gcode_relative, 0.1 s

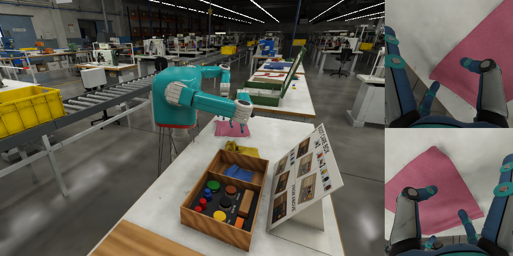R 382 -6 66, -3 9 -100, -98 -22 1, 55, tips 0 -34 123, 96 0 109, 0 34 123, -96 0 109. L 296 196 53, 0 1 -100, 100 1 0, 55, tips 0 34 123, 96 0 109, 0 -34 123, -96 0 108. Base. Camera 220 -1206 616, -10 90 -43, 99 11 -1

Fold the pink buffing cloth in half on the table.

T1 G91 G1 X-8.4 Y-4.5 Z0.4 A-1.1 B-0.6 C-2.8 S54.9
T2 G91 G1 X11.9 Y0.3 Z2.2 A0.0 B0.0 C0.0 S55.0
